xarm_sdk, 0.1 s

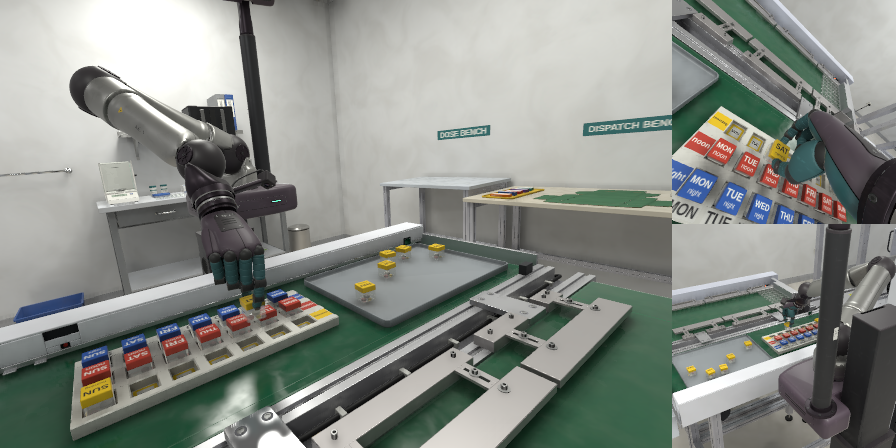R 589 -179 80, 0 0 -100, 100 -2 0, 13, tips 15 28 124, 16 68 125, 7 45 63, -10 42 56, -22 42 51. Base. Camera 1067 -345 286, -80 56 -21, 59 81 -8
arm.set_servo_cartesian([588.9, -178.8, 80.1, -179.9, -0.1, 88.6])
arm.set_gripper_position(115)
arm.move_thumb(15.5, 28.2, 124.2)
arm.move_index(15.7, 67.8, 125.1)
arm.move_middle(6.6, 44.5, 63.0)
arm.move_ring(-10.1, 42.3, 56.0)
arm.move_little(-22.1, 41.6, 50.8)
base.move(0.0, 0.0, 0.0)

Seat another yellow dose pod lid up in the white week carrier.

arm.set_servo_cartesian([597.9, -253.3, 80.2, -179.8, -0.1, 89.1])
arm.set_gripper_position(0)
arm.move_thumb(16.9, 42.1, 120.2)
arm.move_index(17.0, 54.7, 122.1)
arm.move_middle(6.6, 44.6, 62.9)
arm.move_ring(-10.6, 41.8, 56.6)
arm.move_little(-21.8, 41.6, 50.7)
base.move(-0.1, 0.0, 0.0)
